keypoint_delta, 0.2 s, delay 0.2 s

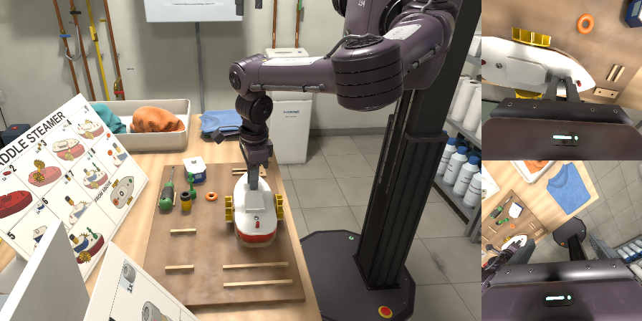R 26 178 1105, 0 100 0, 47 0 88, 110. L 30 532 742, 0 100 0, -20 0 98, 16. Base. Camera 615, 0 53 85, 100 0 0

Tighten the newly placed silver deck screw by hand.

R500500500 L500500500503500485496500515 B500500500
